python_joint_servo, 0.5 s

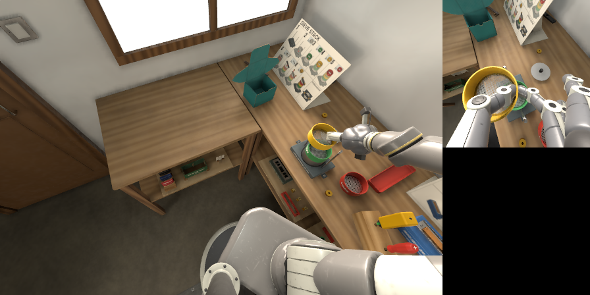R joints 69 32 63 133 5 4 36, 576 9 232, 52 34 -78, 51 -86 -4, 0, tips 0 -9 175, 30 99 175, 0 10 177, -30 99 175. Torso joints 845. Base. Camera -5 190 876, 41 24 -88, 51 -86 0
arm.servo_j([1.196, 0.566, 1.093, 2.321, 0.080, 0.076, 0.633])
arm.gripper.move(0.000)
arm.move_thumb(0.000, -0.009, 0.175)
arm.move_index(0.030, 0.099, 0.175)
arm.move_middle(0.000, 0.010, 0.177)
arm.move_ring(-0.030, 0.099, 0.175)
torso.move(0.845)
base.move(0.000, 0.000, 0.000)

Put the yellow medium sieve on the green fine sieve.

arm.servo_j([0.985, 0.647, 0.836, 2.338, 0.240, -0.226, 0.761])
arm.move_thumb(0.000, 0.015, 0.161)
arm.move_middle(0.000, -0.025, 0.155)
